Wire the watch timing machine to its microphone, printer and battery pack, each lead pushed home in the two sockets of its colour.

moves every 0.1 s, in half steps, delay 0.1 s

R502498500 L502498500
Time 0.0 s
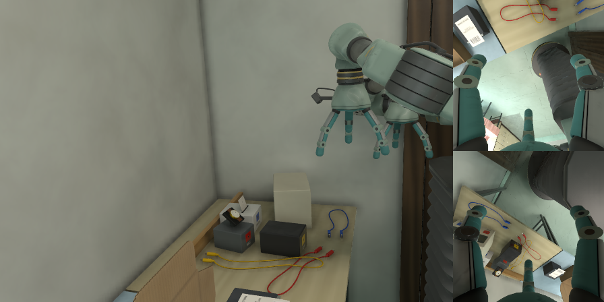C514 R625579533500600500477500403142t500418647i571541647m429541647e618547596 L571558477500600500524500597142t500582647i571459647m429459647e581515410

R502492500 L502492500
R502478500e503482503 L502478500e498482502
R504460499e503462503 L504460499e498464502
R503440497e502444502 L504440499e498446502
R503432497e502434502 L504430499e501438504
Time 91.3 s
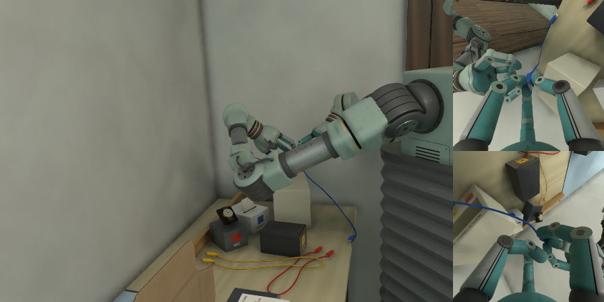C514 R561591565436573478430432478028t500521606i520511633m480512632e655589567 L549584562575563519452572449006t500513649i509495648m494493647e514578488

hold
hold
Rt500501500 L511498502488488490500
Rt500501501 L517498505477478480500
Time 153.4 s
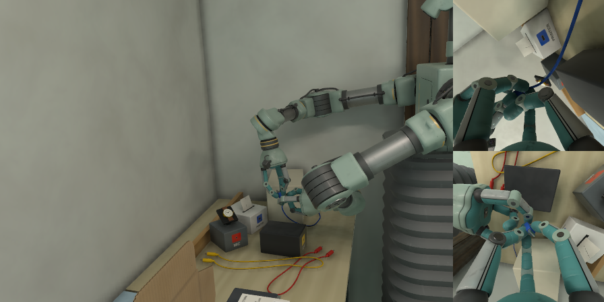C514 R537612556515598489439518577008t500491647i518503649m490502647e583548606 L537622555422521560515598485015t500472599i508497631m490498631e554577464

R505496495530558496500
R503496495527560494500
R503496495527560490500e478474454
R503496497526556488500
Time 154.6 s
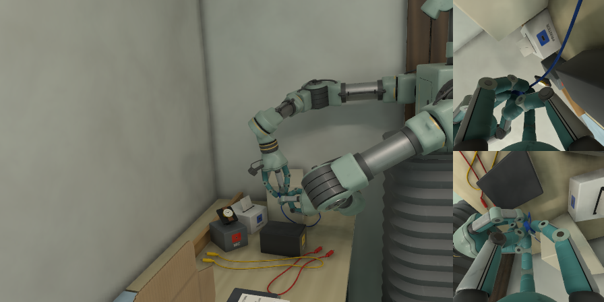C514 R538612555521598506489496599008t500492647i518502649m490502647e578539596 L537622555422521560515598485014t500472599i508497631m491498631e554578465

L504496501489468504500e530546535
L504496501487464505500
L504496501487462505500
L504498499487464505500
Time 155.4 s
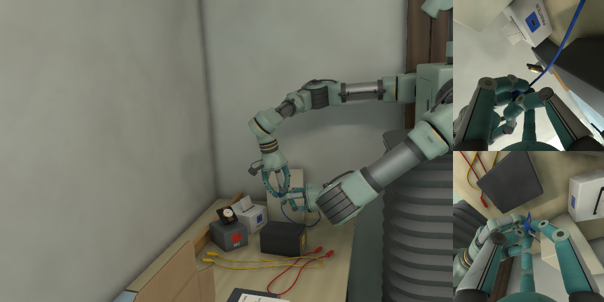C514 R538612555521598506489496599008t500492647i519502649m490502647e578539596 L537622554408522532516596479014t500472599i508497631m491498631e564592473

hold
L502496498
hold
Rt500493499i507504501m496506500
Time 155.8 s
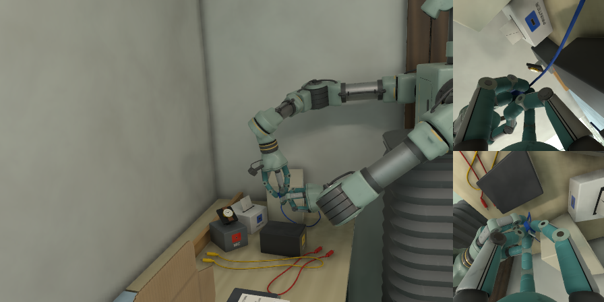C514 R537612555521598506489496599008t500492647i519502649m490502647e578539596 L537622554407522531516596479014t500472599i508497631m491498631e564592474

Ri506503500
Rt500493499m496506500
Rt500492498i506504499m495504499
Rt500492498i508505500m495504499
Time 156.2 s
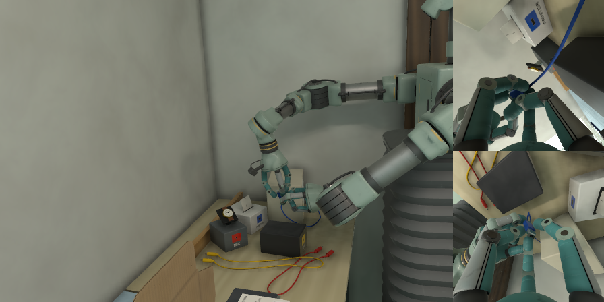C514 R537612555521598506489496599019t500486645i524504649m487507647e578539596 L537622554407522531516596479014t500472599i508497631m491498631e564592474

Rt500491499i506504501m494504500
Rt500486502i503505500m493504500 Lt500500501
Rt500487503i500506499 Lt500500502
Ri500507498
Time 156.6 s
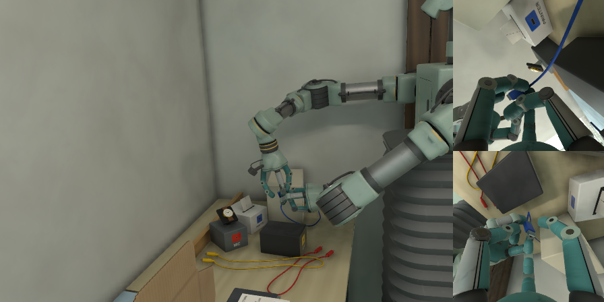C514 R537612555521598506489496599038t500474645i530510649m480512646e578539596 L537622554407522531516596479014t500472599i508497631m491498631e564592474

Ri500505498
Lt500500498
Ri500502499
hold
hold
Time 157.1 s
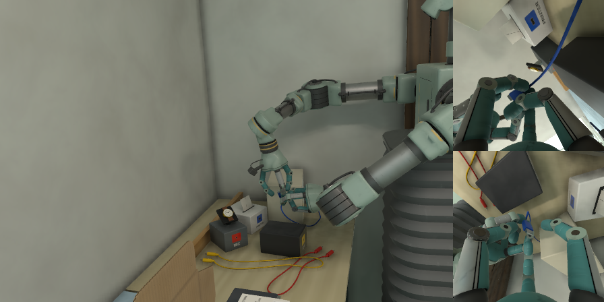C514 R537612556521598506489496599043t500471645i529516647m477513646e578538596 L537622554407522531516597479014t500472599i508497631m491498631e564592473

R497470495t500477501i513508500m481511500 L502496502
R489446496498498500500t500474501
R479434507494478501500t500472500
R470444523488454502500t500481499 L500496502500500498500
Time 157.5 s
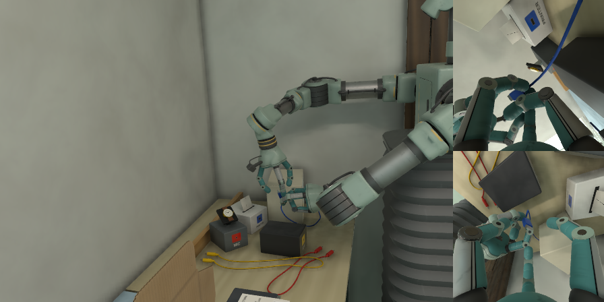C514 R536608555521598506488497599074t500452647i539522647m463521647e578536595 L537622554407522531516597479014t500472598i508497631m491498631e564592473

R467470540484436503500t500499500e504522511 L492502500493504487500e479472498
R466492552482426504500t500508501 L482506500488508474500e463452491
R469508556482424504500t500510501 L475508499484510463500e452432486
R471512555485422505500t500507500 L473506500483512457500
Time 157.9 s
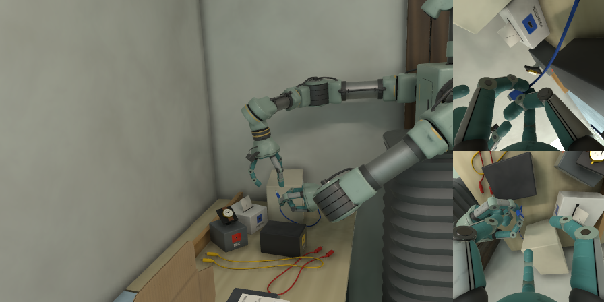C514 R530603561518598504456504590083t500447647i542524647m459524646e579537597 L535623554410530532523594475014t500472599i508497631m491498631e562590473

R472510549485422507500t500503500 L477504499484514452500
R475510546487422507500 L477504499484516452500
R475508546487422507500 L479502498484516452500
R477508544488420509500 L480502500486518454500e461416482
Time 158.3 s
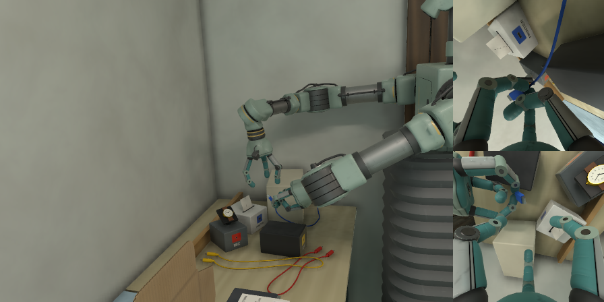C514 R525605570513599502422509562080t500451647i542524647m459524646e580543601 L531625554424555535543583464014t500472598i508497631m491498631e555578470

R477508544488420509500 L480502500486518454500e466418483
R477510544490420508500 L480502500488518453500e470422486
R477510544491422508500 L479504498488518453500
R479510543492422510500 L480502500490520453500
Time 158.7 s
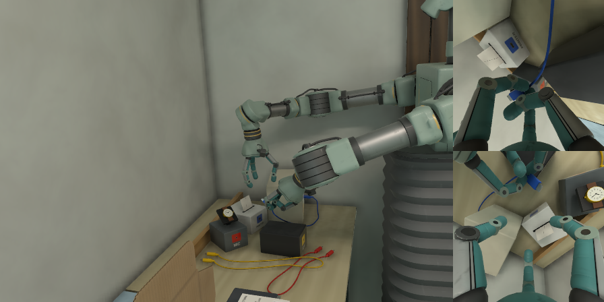C514 R521607577508600500403508523080t500452647i542524647m459524646e582548603 L528627555444574536558567454014t500472599i508497631m491498631e549565467

R479512543492420510500 L479504498490520455500
R479516543492420510500 L478502501492522455500
R478522541494420511500 L478504501492522455500
R478528541496420511500 L476504501494522454500
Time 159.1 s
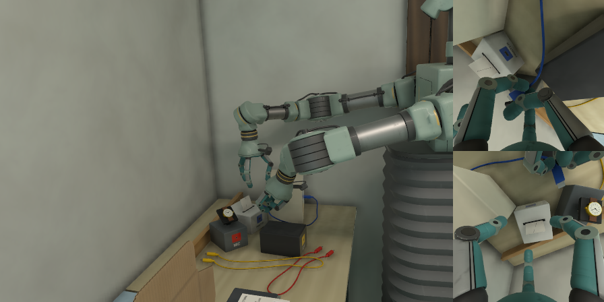C514 R516610584504600498402503479080t500452647i542524647m459524646e583552603 L525629554469588536567547443014t500472598i508497631m491498631e547557466

R480538539497420513500 L474506501496522454500
R483548534499422513500 L474510501497522456500
R485562528499426513500 L480518500498520460500
R490572522500436510500 L486524501499516467500
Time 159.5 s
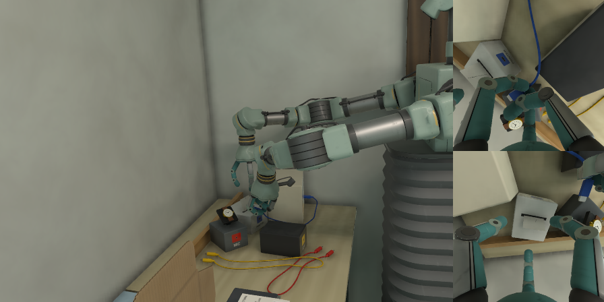C514 R512616590499600496420496440080t500452647i542524647m459524646e584557603 L521631555496593536570528434014t500472598i508497631m491498631e546555469

R495572513499454506500 L494526499
R502564508 L500526500502506489500
R502542502 L503516497
R506520499500498502500
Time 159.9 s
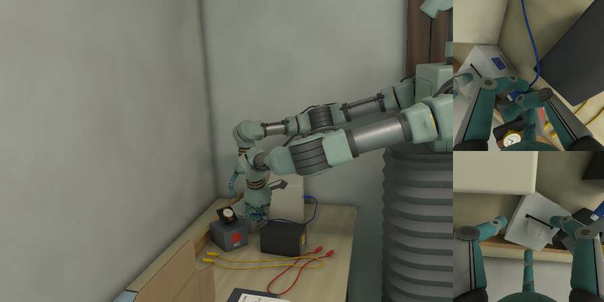C514 R511627593497600495437494423080t500452647i542524647m459524646e584562600 L519635555508593536569520430014t500472599i508497631m491498631e548560474

L503500497
hold
hold
hold
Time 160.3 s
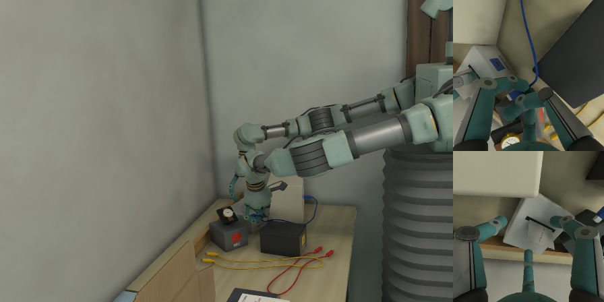C514 R511630593496600495438493422080t500452647i542524647m459524646e584564599 L520636555509593536569520430014t500472598i508497631m491498631e549561475

hold
R505496497
R507496494
hold
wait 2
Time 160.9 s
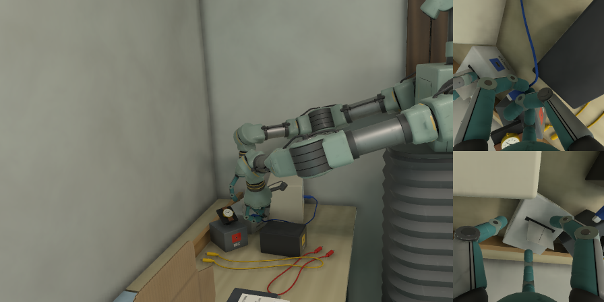C514 R511630593496600495438493422080t500452647i542524647m459524646e584564599 L520636555509593536569520430014t500472599i508497631m491498631e549561475

hold
R506498499 L518506519
R506502499 L535514540
R506508499 L552524563502500500500
R506510499 L558530570502498500500
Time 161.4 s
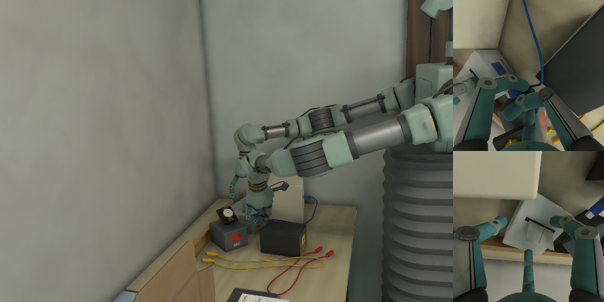C514 R511631592496600495438493422080t500452647i542524647m459524646e584564599 L522637558509593536569520430014t500472598i508497631m491498631e549562476

R508510498 L553536566
R508508498 L543538556502498500500
R507508496 L528538537
R505508497 L514532519502500500500
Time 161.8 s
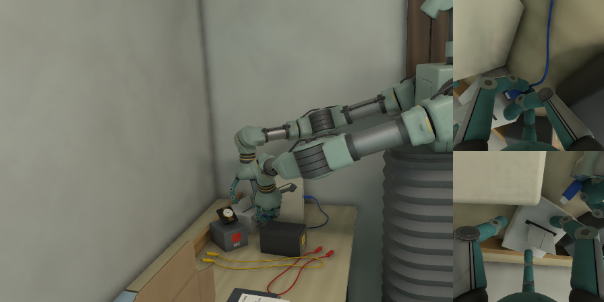C514 R511633593496600495438493422080t500452647i542524647m459524646e584565599 L530644569510593537569520431014t500472599i508497631m491498631e553566485

L506522507
R505500497
hold
hold
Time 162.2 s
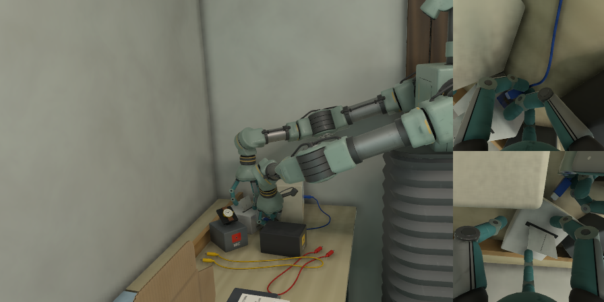C514 R511634592496600495438493422080t500452647i542524647m459524646e584566598 L531648571510592537569521431014t500472598i508497631m491498631e555570489

hold
hold
hold
L503494495
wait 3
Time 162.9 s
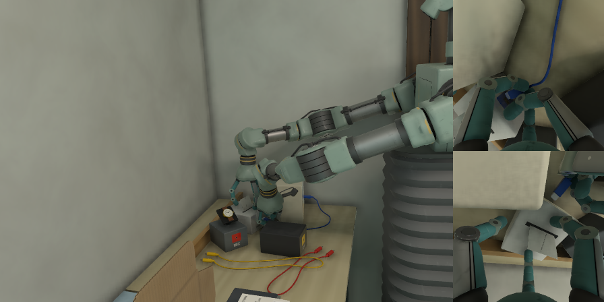C514 R511634593496600495438493422080t500452647i542524647m459524646e584566598 L531648571510592537569521431014t500472599i508497631m491498631e555570489

hold
hold
hold
hold
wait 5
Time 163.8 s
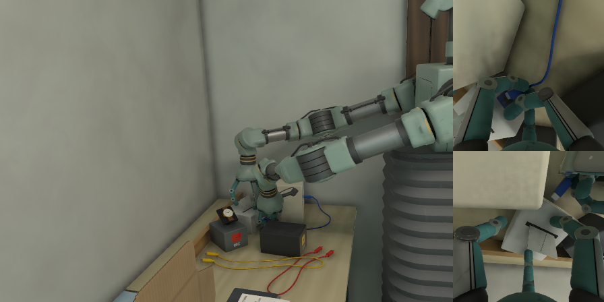C514 R511634593496600495438493422080t500452647i542524647m459524646e584566598 L531647571510592537569521431014t500472599i508497631m491498631e555570489

hold
hold
hold
hold
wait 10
